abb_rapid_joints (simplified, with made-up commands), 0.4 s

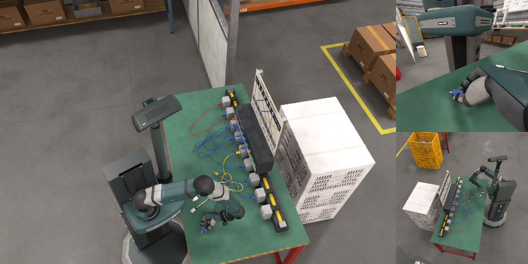R joints -58 57 98 79 -123, 254 238 17, 18 -65 -73, -96 -27 0, 1, tips 16 35 124, 16 58 125, 7 44 67. Torso joints 628. Base. Camera 856 -146 1874, -52 31 -80, 54 84 -2
MoveAbsJ [-57.6,57.1,97.7,79.4,-123.1], v10, fine, tool0;
g_MoveTo 1.0;
Set_thumb [16.3,35.1,124.4];
Set_index [15.7,58.3,125.4];
Set_middle [6.8,43.9,67.0];
Set_torso [628.3];
Set_base [0.0,0.0,0.0];

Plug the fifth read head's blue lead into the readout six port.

MoveAbsJ [-61.1,46.4,101.1,82.6,-109.6], v200, fine, tool0;
g_MoveTo 0.2;
Set_thumb [17.9,54.4,117.3];
Set_index [19.4,39.5,117.8];
Set_middle [6.8,44.9,63.1];
Set_base [0.3,0.0,0.0];
